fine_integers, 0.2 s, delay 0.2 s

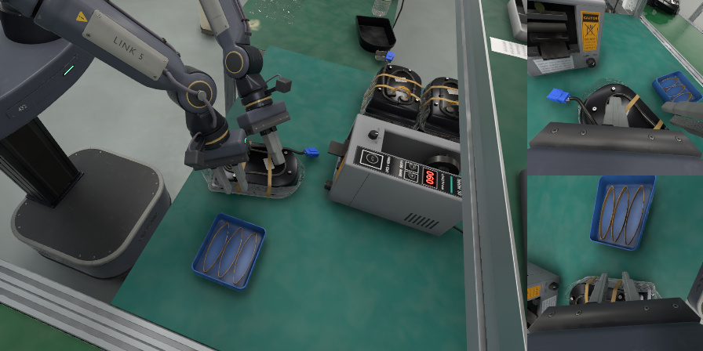R 646 -51 58, 41 -13 -90, -88 -31 -35, 26. L 708 53 58, 59 -49 -64, -49 -85 20, 0. Camera 779 -365 599, -13 55 -82, 94 33 7
64618,-5055,5795,-23570,17495,-6242,2554,70805,5343,5777,24758,-5481,10638,0

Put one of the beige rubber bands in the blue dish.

64353,-4626,4365,-22798,16628,-7017,2555,70527,5490,4628,24832,-5490,10476,19
